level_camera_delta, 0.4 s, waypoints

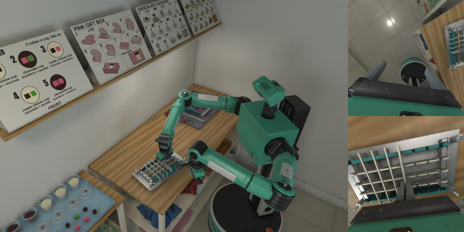R -34 1272 1205, 0 100 1, 71 0 70, 3. L 124 1010 843, 0 100 0, -25 0 97, 110. Base. Camera 1329, 1 59 81, 100 -2 0

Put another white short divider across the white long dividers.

R500514500500500500497 L500500500500500500500 B500500500
